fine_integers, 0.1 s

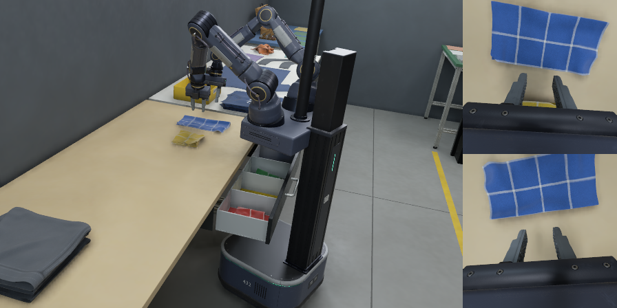R 498 -21 912, -9 23 -97, 96 29 -3, 40. L 452 139 912, 10 -22 -97, -91 -41 0, 40. Base. Camera -880 1708 1633, 52 -74 -42, -79 -61 8
49787,-2095,91241,-17490,-23423,-1859,4024,45230,13883,91221,25199,-16253,3093,4013,0,0,0

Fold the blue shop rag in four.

50383,-1775,91162,-16825,-23861,-2044,4024,44672,14137,91238,24512,-16880,3209,4013,3,4,0
